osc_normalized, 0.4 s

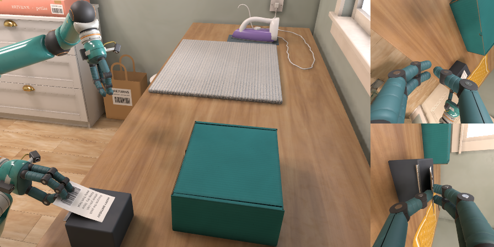R 729 -179 866, 96 3 -27, 27 2 96, 0, tips 0 -6 145, 12 7 146, -12 7 146. L 686 163 956, 37 -34 -86, 65 -57 51, 3, tips 0 11 145, 12 -10 146, -12 -10 146. Base. Camera 1121 -637 1382, -20 83 -53, 97 23 0

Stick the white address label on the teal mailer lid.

[0.006, 0.001, 0.013, 0.000, 0.000, 0.000, 1.00, 0.000, 0.000, 0.000, 0.000, 0.000, 0.000, 0.000, 0.000, 0.000, 0.000, 0.000, 0.000, 0.000, 0.000, 0.000, 0.94, 0.000, 0.000, 0.000, 0.000, 0.000, 0.000, 0.000, 0.000, 0.000, 0.000, 0.000, 0.000]
